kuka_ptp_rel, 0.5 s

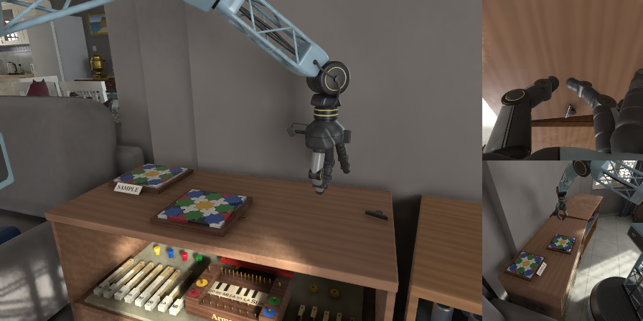R joints 36 66 -32 72 37 53 -44, 551 -663 81, 0 0 -100, 85 -52 0, 12, tips 0 -19 176, 30 120 161, 0 16 178, -30 119 162. Torso joints 510. Base. Camera -278 -477 422, 95 4 -31, 3 -100 -4

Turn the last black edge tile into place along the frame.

PTP_REL {A1 10.24, A2 10.49, A3 -2.65, A4 -23.59, A5 0.23, A6 11.68, A7 6.34}
GRIP(11.4)
SET_index({index_x 0.0, index_y 4.4, index_z -2.8})
